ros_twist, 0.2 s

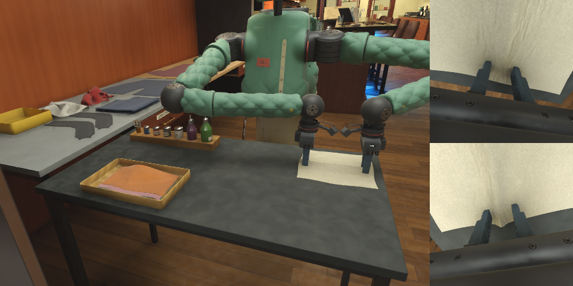R 546 212 13, 0 0 -100, 100 1 0, 35. L 546 413 13, 0 0 -100, -100 -1 0, 34. Base. Camera 1555 257 525, -85 -34 -41, -36 93 -5

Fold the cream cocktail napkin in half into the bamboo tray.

right_twist: {linear: {x: 0.001, y: -0.003, z: 0.001}, angular: {x: -0.01, y: 0.02, z: 0.00}}
right_gripper: {position: 0.029}
left_twist: {linear: {x: 0.004, y: 0.002, z: 0.000}, angular: {x: 0.00, y: 0.00, z: 0.00}}
left_gripper: {position: 0.029}
cmd_vel: {linear: {x: 0.000, y: 0.000}, angular: {z: 0.00}}
